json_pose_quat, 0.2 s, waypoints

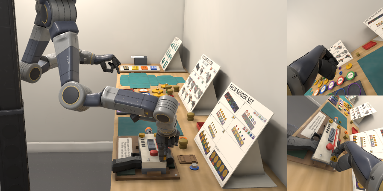R 394 -422 64, 0 -1 -100, 43 90 0, 16, tips 18 30 124, 24 61 125, 6 62 125, -10 42 57, -22 42 52. L 408 275 221, 62 -16 -76, -74 20 -65, 0, tips 21 -44 80, 17 -48 124, 6 -44 74, -10 -40 66, -22 -39 59. Base. Camera -38 -1517 614, 30 91 -27, 95 -31 1
{"right": {"position": [0.394, -0.422, 0.064], "rotation": [0.003, 0.218, 0.976, -0.002], "gripper": 0.016, "thumb": [0.018, 0.030, 0.124], "index": [0.024, 0.061, 0.125], "middle": [0.006, 0.062, 0.125], "ring": [-0.010, 0.042, 0.057], "little": [-0.022, 0.042, 0.052]}, "left": {"position": [0.408, 0.275, 0.221], "rotation": [0.212, -0.571, 0.746, -0.271], "gripper": 0.000, "thumb": [0.021, -0.044, 0.080], "index": [0.017, -0.048, 0.124], "middle": [0.006, -0.044, 0.074], "ring": [-0.010, -0.040, 0.066], "little": [-0.022, -0.039, 0.059]}, "base": [0.000, 0.000, 0.000]}

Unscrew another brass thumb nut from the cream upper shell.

{"right": {"position": [0.395, -0.422, 0.065], "rotation": [0.001, 0.318, 0.948, -0.001], "gripper": 0.025, "thumb": [0.017, 0.025, 0.124], "index": [0.024, 0.065, 0.125], "middle": [0.006, 0.067, 0.124], "ring": [-0.009, 0.041, 0.057], "little": [-0.021, 0.041, 0.052]}, "left": {"position": [0.408, 0.275, 0.220], "rotation": [0.207, -0.573, 0.746, -0.270], "thumb": [0.021, -0.044, 0.081], "index": [0.017, -0.048, 0.125], "middle": [0.006, -0.044, 0.075], "little": [-0.022, -0.039, 0.060]}}
